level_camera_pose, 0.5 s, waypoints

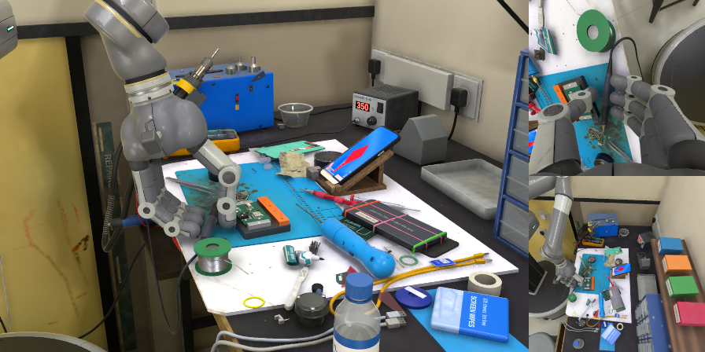R -103 361 738, 26 96 -9, -97 26 1, 21, tips 0 -46 178, 30 -2 170, 0 -2 170, -30 0 170. Base. Camera 381, -1 37 93, 100 1 0
R474590434526596491403526501021t500500500i500500500m500500500r500500500 B500500500

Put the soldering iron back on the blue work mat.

R475590434527596491404527501039t500482500i500501500m500501500r500500501
